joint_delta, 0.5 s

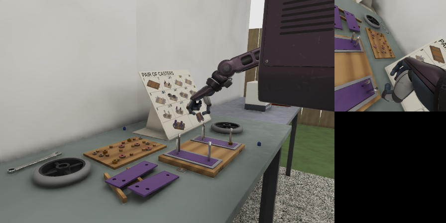R joints 93 62 -115 101 97 -30 -16, 501 -217 108, 1 0 -100, 67 74 0, 13, tips 14 22 91, 14 58 92, 5 36 62, -8 34 56, -18 33 50. Torso joints 704. Base. Camera -86 433 307, 75 -63 -21, -64 -77 1

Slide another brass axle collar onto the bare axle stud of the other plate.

R515473469509431528603499t500500500i500499500m500500500r500500500l500500500 T498 B500500500
